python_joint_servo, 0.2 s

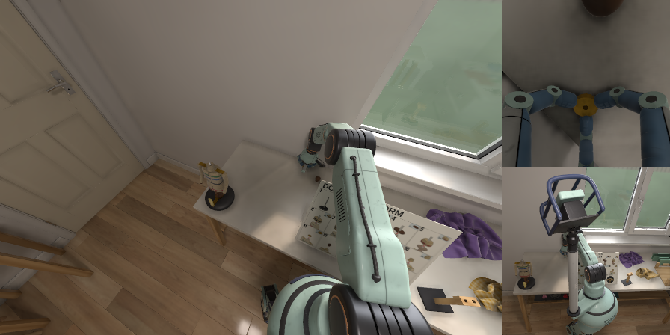R joints 15 69 57 2 46 -104, 625 -169 -1, 3 -1 -100, 3 100 -1, 25, tips 0 -21 132, 17 10 132, -17 10 132. Torso joints 304. Base. Camera 45 203 790, 61 -6 -79, -10 -99 0
arm.servo_j([0.254, 1.211, 0.997, 0.038, 0.804, -1.822])
arm.gripper.move(0.025)
arm.move_thumb(0.000, -0.021, 0.132)
arm.move_index(0.017, 0.010, 0.132)
arm.move_middle(-0.017, 0.010, 0.132)
torso.move(0.304)
base.move(0.000, 0.000, 0.000)

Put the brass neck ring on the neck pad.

arm.servo_j([0.254, 1.211, 0.997, 0.037, 0.802, -1.822])
arm.gripper.move(0.010)
arm.move_thumb(0.000, -0.018, 0.131)
arm.move_index(0.013, 0.007, 0.130)
arm.move_middle(-0.013, 0.007, 0.130)
